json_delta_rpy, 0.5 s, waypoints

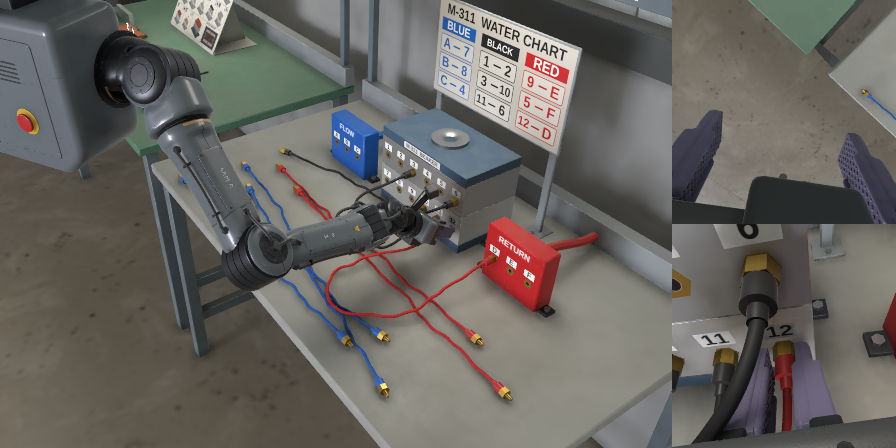R 438 -648 850, 76 -39 -52, -45 -89 0, 18. L 535 396 1315, 0 0 -100, 0 -100 0, 94. Base. Camera -764 -975 1771, 72 36 -59, 44 -90 -1

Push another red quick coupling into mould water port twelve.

{"right": {"position": {"x": -5.3, "y": 3.8, "z": 2.6}, "rotation": {"roll": 0.1, "pitch": 0.1, "yaw": 0.0}, "grip": 0.31}, "left": {"position": {"x": -0.1, "y": 0.2, "z": 0.1}}}
